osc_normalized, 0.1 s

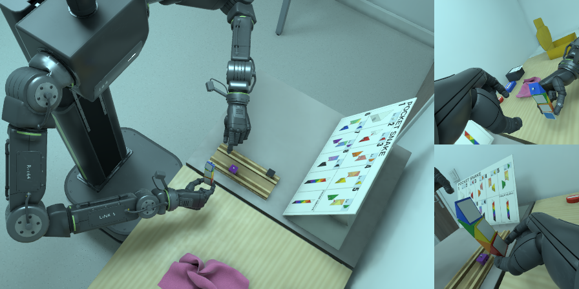R 451 -46 90, 0 89 -45, 99 5 10, 10, tips 13 24 104, 13 54 105, 5 38 53, -9 36 47, -18 35 43. L 453 44 193, 13 -49 -86, -61 64 -46, 24, tips 13 -14 105, 13 -65 105, 5 -37 62, -8 -34 55, -18 -33 50. Base. Camera 700 -488 1292, -22 41 -88, 83 55 5

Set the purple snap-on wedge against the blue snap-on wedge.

[0.000, 0.000, 0.000, 0.000, 0.000, 0.000, 1.00, 0.000, 0.000, 0.000, 0.000, 0.000, 0.000, 0.000, 0.000, 0.000, 0.000, 0.000, 0.000, 0.000, 0.000, 0.000, 0.027, 0.048, -0.068, -0.005, 0.119, 0.161, 0.54, 0.000, 0.009, 0.000, 0.000, 0.000, 0.000, 0.000, 0.000, 0.000, 0.000, 0.000, 0.000, 0.000, 0.000, 0.000, 0.000, 0.000, 0.000]
